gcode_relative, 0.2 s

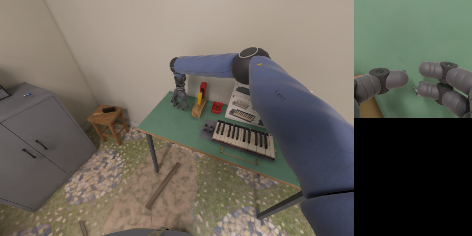R 931 141 44, 4 0 -100, 51 86 2, 12, tips 0 -18 158, 15 17 160, -15 16 160. Base. Camera 132 7 704, 71 14 -69, 19 -98 -1

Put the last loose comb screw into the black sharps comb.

G91 G1 X33.0 Y-9.9 Z-6.8 A0.0 B0.0 C0.0 S11.5
